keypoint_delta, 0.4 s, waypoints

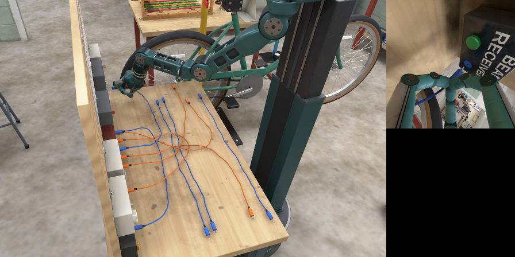R -317 873 1268, -75 59 29, -51 -80 33, 0, tips 0 -10 138, 5 3 135, -9 5 138. Base. Camera 938, 3 66 75, 100 -5 0

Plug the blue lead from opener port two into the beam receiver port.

R487500500497497502502505499t500509493i493496495m512493490 B500500500
